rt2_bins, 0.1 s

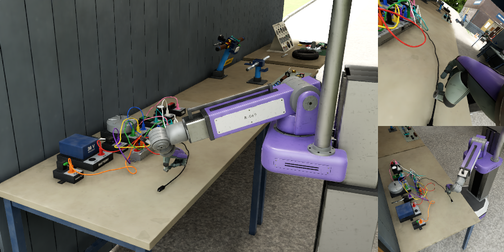R 505 104 48, 14 -13 -98, -37 -93 7, 0, tips 17 34 104, 19 62 104, 7 36 87, -9 31 78, -19 32 70. Base. Camera 11 1475 805, 28 -89 -37, -95 -30 1

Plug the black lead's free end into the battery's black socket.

0 128 130 128 134 128 123 230 128 126 128 128 130 129 128 128 128 128 128 128 128 128 128 128 128 128
